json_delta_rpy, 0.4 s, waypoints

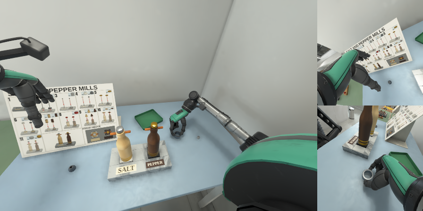R 399 -336 34, -36 11 -93, 30 95 -1, 22, tips 15 21 125, 15 70 125, 6 46 63, -10 43 56, -22 42 51. L 489 127 297, 1 0 -100, -100 0 -1, 96, tips 15 12 123, 21 -106 124, 4 -106 125, -13 -107 122, -28 -104 102. Base. Head -29 31. Camera 127 -43 507, 69 -41 -60, -47 -88 5

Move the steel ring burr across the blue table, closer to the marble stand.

{"right": {"position": {"x": 0.0, "y": 0.0, "z": -2.0}, "rotation": {"roll": 0.1, "pitch": 0.0, "yaw": -0.5}, "grip": 0.07, "thumb": {"thumb_x": 1.0, "thumb_y": 12.9, "thumb_z": -2.7}, "index": {"index_x": 1.6, "index_y": -13.7, "index_z": -3.1}, "middle": {"middle_x": 0.0, "middle_y": 0.1, "middle_z": 0.0}, "ring": {"ring_x": -0.1, "ring_y": 0.3, "ring_z": -0.2}, "little": {"little_x": 0.7, "little_y": -0.9, "little_z": 0.6}}, "left": {"position": {"x": 0.3, "y": 1.2, "z": -0.5}, "rotation": {"roll": 0.2, "pitch": 0.4, "yaw": 0.0}}, "base": {"forward": 0.3, "left": 0.2, "turn_left": 0.0}}
